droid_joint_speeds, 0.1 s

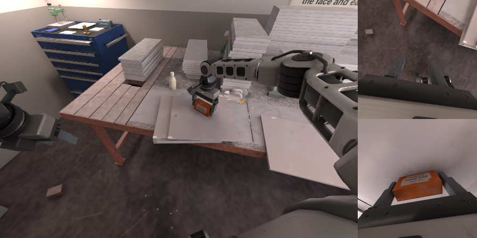R joints 84 34 -105 56 96 -71 -97, 568 -287 867, 0 1 -100, 88 48 0, 101. L joints 51 57 -44 125 66 -96 39, 426 228 1001, 33 -9 -94, -26 -97 0, 55. Torso joints 444. Base. Head -17 46. Camera 117 -24 1318, 66 -20 -72, -29 -96 0

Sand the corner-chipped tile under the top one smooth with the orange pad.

[0.00, 0.00, 0.00, 0.00, 0.01, -0.01, 0.00, 0.11, 0.00, 0.00, 0.00, 0.00, 0.00, 0.00, 0.00, 0.50, 0.000, 0.000, 0.000, 0.00, 0.00, 0.00]
